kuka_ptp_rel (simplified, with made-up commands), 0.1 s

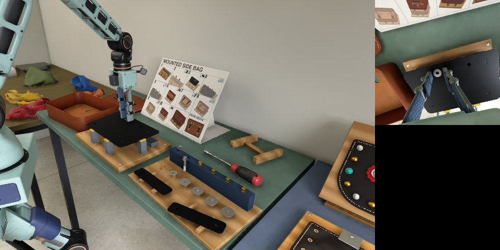R joints -10 22 25 109 -12 51 18, 420 227 94, 0 0 -100, 38 -92 0, 34. Torso joints 319. Base. Camera 276 -727 477, 36 84 -41, 92 -39 2

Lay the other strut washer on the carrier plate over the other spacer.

PTP_REL {A1 0.96, A2 -0.62, A3 -0.01, A4 -0.04, A5 0.43, A6 0.60, A7 -1.23}
